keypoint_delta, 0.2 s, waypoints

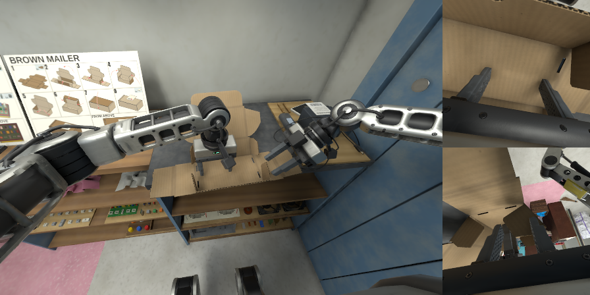R 151 357 278, -68 72 -11, 17 1 -99, 44. L -17 401 292, 0 100 1, -98 0 -18, 80. Base. Camera 1236, 0 72 70, 100 0 0

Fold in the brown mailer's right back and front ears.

R478456510546539564565540455 L499510499494499499503500498 B500500500
